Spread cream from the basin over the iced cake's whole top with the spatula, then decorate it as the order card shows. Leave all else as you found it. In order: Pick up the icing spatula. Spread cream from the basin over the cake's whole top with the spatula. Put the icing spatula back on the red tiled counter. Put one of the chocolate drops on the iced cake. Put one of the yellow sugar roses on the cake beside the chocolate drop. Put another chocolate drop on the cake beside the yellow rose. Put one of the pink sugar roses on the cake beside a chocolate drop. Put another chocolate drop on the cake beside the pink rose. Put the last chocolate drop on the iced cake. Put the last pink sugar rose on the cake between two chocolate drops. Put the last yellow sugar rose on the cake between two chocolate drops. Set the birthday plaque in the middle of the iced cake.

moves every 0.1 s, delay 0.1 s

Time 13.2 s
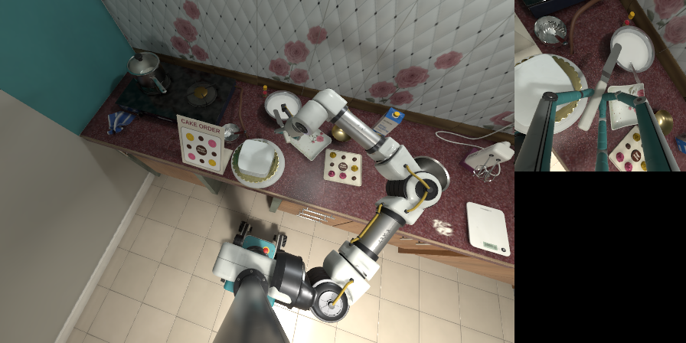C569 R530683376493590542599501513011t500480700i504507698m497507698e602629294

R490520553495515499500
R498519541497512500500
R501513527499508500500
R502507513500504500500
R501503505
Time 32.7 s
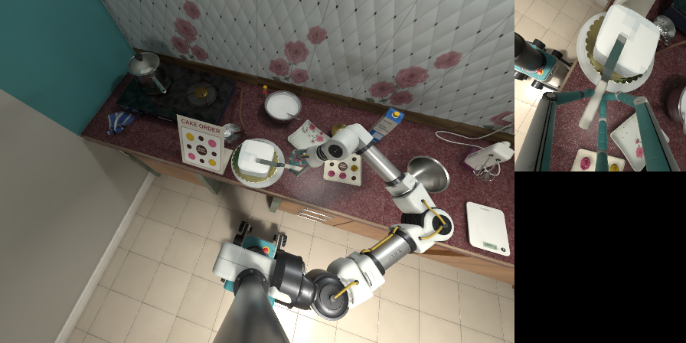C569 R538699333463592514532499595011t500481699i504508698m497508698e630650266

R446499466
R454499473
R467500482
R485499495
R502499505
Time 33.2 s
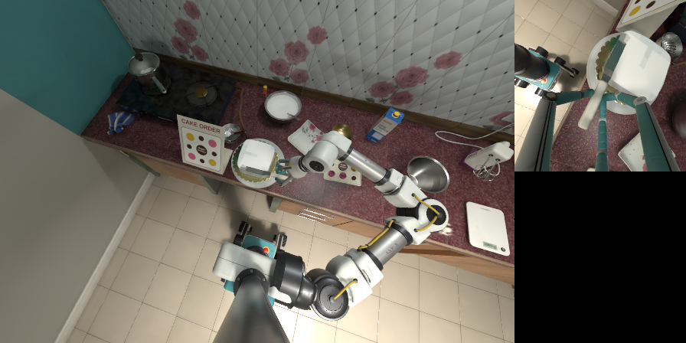C569 R523699324464592515533498594011t500481699i504508698m497508698e627648273

R522499516
R538498525
R552491533
R557483535e511498481
R542471527e505489490
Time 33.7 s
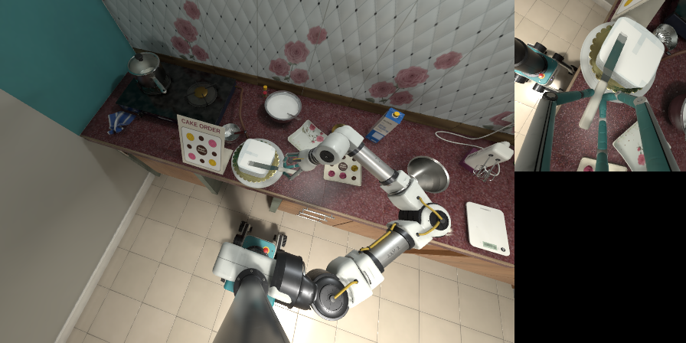C569 R538697334463592514532499595011t500481699i504508699m498508698e630649267

R522463516500502499500
R504468511500508499500
R496479512500517499500
R492489518500526499500
R489493523500532499500
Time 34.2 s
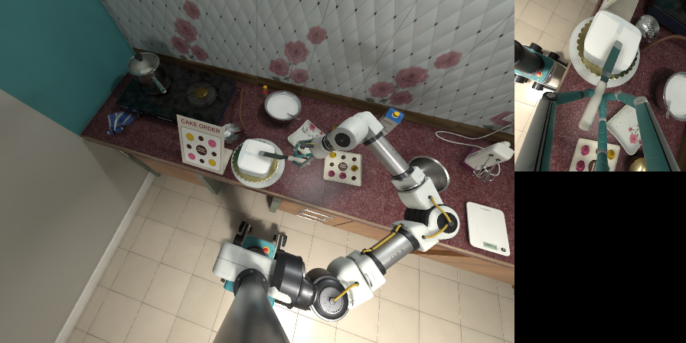C569 R543686341466592519546499589011t500481699i504508699m498508698e629643268

R484494529501535500500
R479494533501536500500
R474494537501536500500e473478531
R471494541501537500500e465476537
R467495547501537500500e456475542
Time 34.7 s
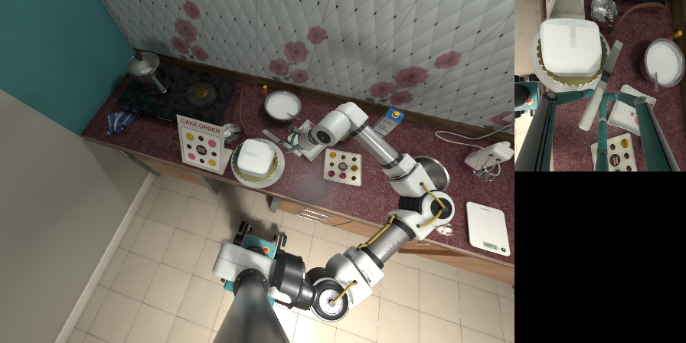C569 R536684356480592533583498555011t500481699i504508699m498508698e619635280

R465496552500537500500e447477546
R467498560499536499500e441481546
R471502566499535499500e435488546
R480508567498530499500e437497541
R490513562497525499500e443503534
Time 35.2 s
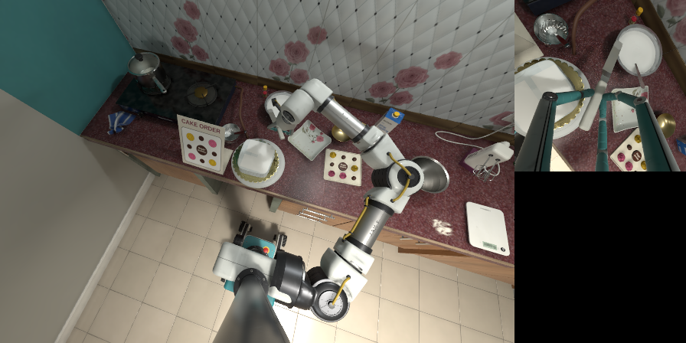C569 R526685381498593536600498509011t500481699i504508699m498508698e595628299

R498512550497518499500
R502510536498512500500
R502506521499506500500
R501503510500503500500
hold
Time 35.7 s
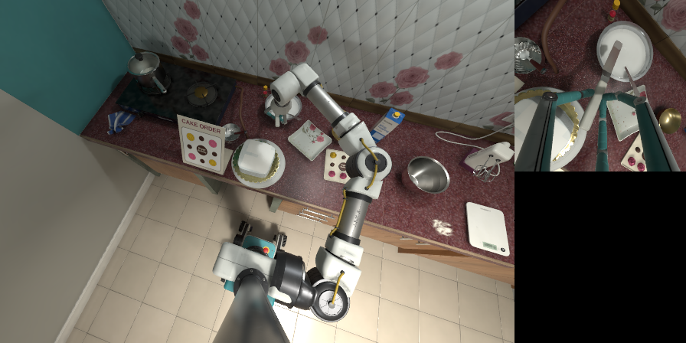C569 R527689395505595532600498492011t500481699i504508699m498508698e582629305

R499499500
hold
hold
hold
hold
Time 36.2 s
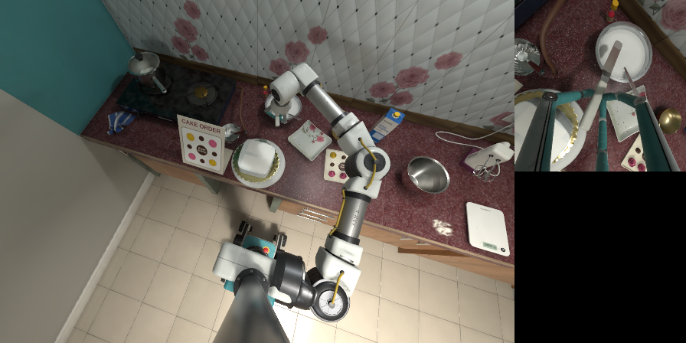C569 R527689395505595532600498491011t500481699i504508699m498508698e582629305

hold
hold
hold
hold
hold
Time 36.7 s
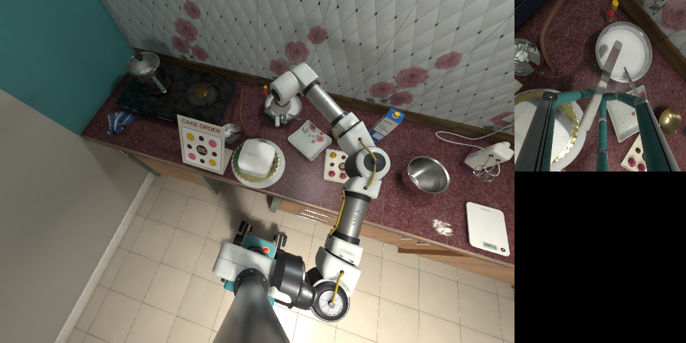C569 R527689395505595532600498491011t500481699i504508699m498508698e582629305

hold
hold
hold
hold
R498509507498500500500
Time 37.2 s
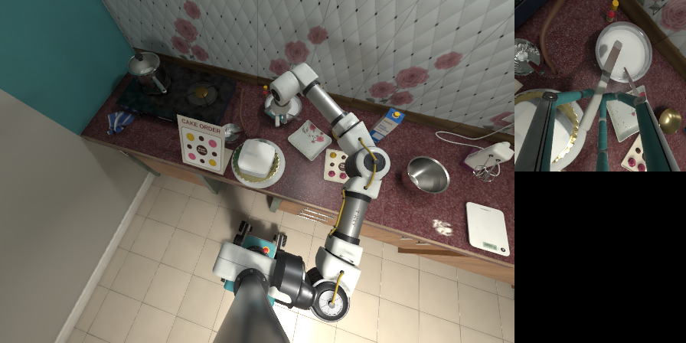C569 R527689395505595532600498491011t500481699i504508699m498508698e582629305

R497520516497500500500
R496531525496500500500
R495536529496500500500
R496534527496500500500
R496527521497500500500
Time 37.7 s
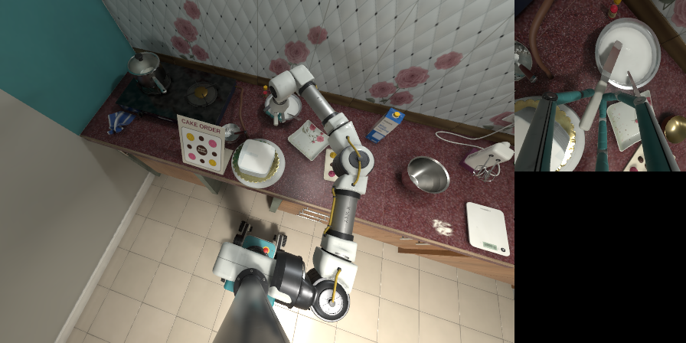C569 R526701404504596527600498491011t500481699i504508699m498508698e572637310

R497508508
R498489494
R498472483
R498465476502500500500
R497464464504496500500
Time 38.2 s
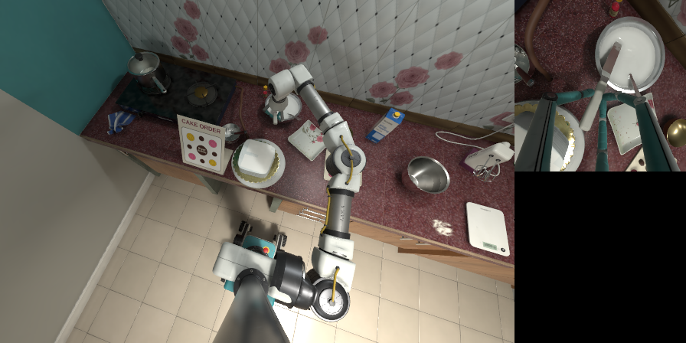C569 R525698403504597526600498492011t500481699i504508699m498508698e572635310

R498464451507492500500
R501466436508486500500
R505470426508481500500
R514479423506475501500
R523488424504470501500
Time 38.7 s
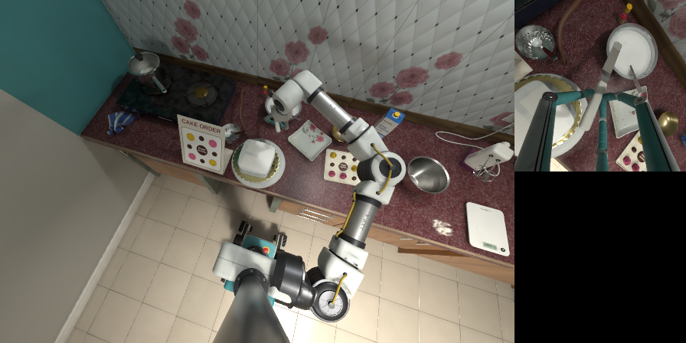C569 R526685379498593537599498511011t500481699i504508699m498508698e597628298

R530496431502466500500
R532500438500464500500
R531503446499463500500
R529504453498463500500
R525505458499463499500
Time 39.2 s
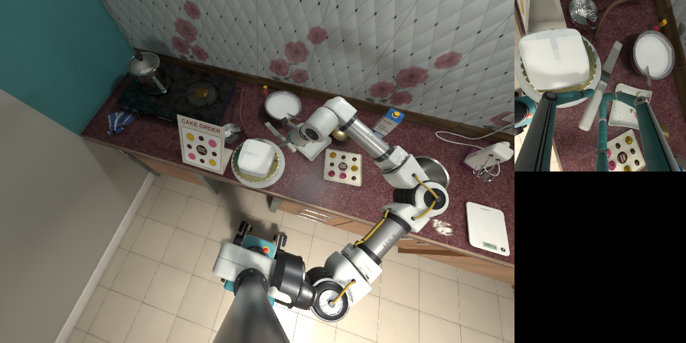C569 R537685355480592533582497557011t500481699i504508699m498508698e621636278

R521504463499463499500e528520466
R516504467499463499500
R512503471499465500500
R506503477499470500500
R501505487499477500500
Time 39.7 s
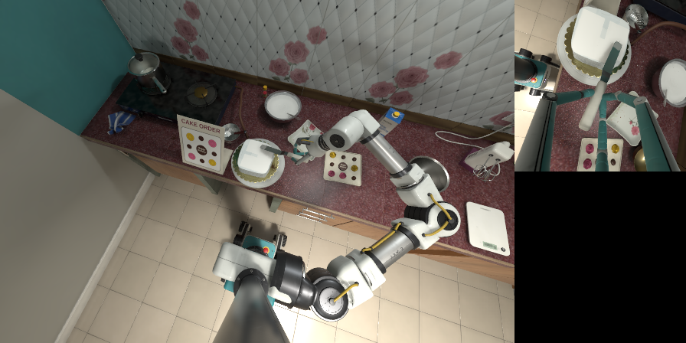C569 R543687341467592519545497589011t500481699i504508699m498508698e629643268

R489518513499485500500
R478531540
R471534555
R471527557
R475514544
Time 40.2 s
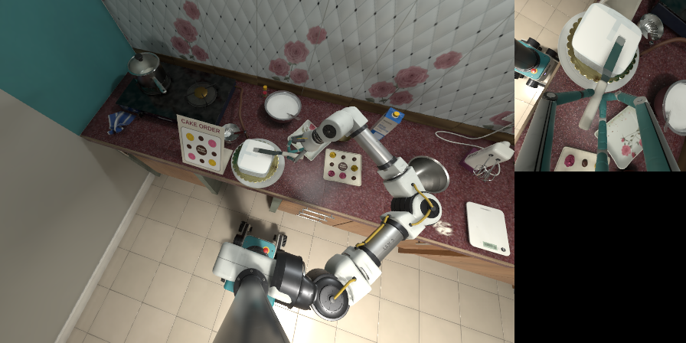C569 R536697353465593513533499595011t500481699i504508698m498508698e620648280

R481506530e480499522
R491502510
R501499493
R512498473
R522498457
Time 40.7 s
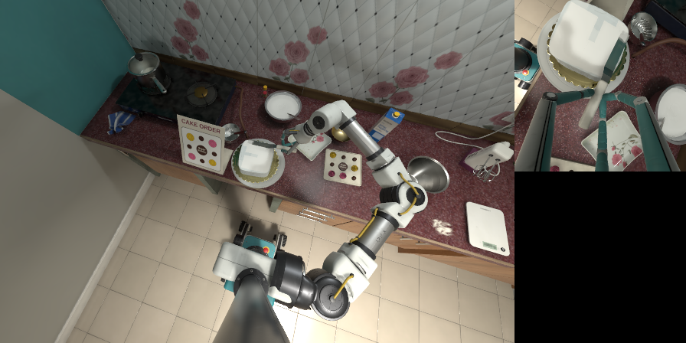C569 R534699358465593514533498594011t500481699i504508698m497508698e619648283

R531499443
R530499435
R501499442
R466499455
R442499468e486492521
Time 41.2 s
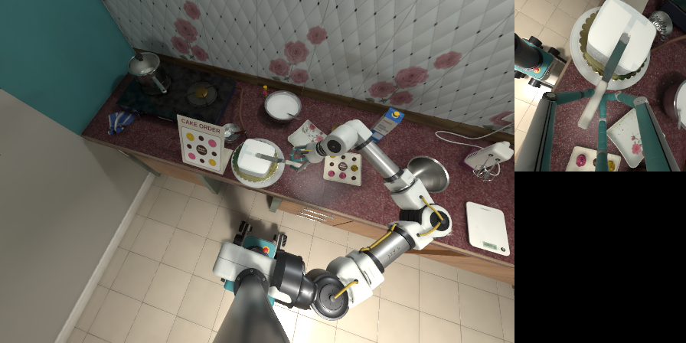C569 R538699337464592515534497594011t500481699i503508698m497508698e629649269

R437499476
R449499481
R465499486
R487500493
R506500500
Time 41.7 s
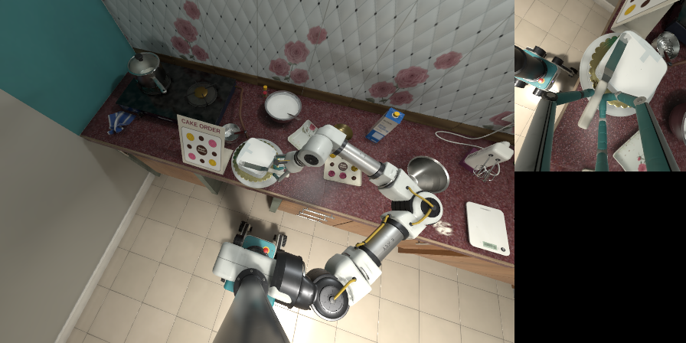C569 R521698329465593515533498594011t500481699i503508698m497508698e623646278

R527499508
R543499514
R558499521
R561499527e517507473
R529499539e499502502
